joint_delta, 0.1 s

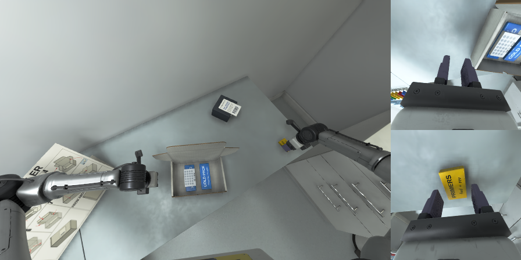R joints 48 70 -88 80 82 -51 -13, 407 -550 36, 0 1 -100, 42 -91 -1, 60. L joints 56 50 -95 137 52 -85 89, 284 179 153, 0 0 -100, -1 -100 0, 27. Torso joints 443. Base. Head -6 66. Camera 219 -6 789, 40 -4 -91, -11 -99 0

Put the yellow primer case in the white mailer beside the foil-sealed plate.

R491466501458500509493500 B500500500 E501500
